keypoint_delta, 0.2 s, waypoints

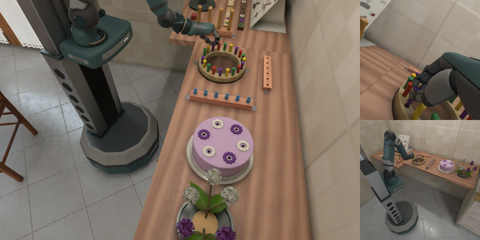R 148 591 878, 51 85 15, 85 -46 -26, 7, tips 15 36 124, 21 59 125, 4 57 125. Base. Camera 1537, 0 80 60, 100 0 0

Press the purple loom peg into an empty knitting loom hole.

R499503500508495498497501502t501512496i499492497m501496498 B500500500
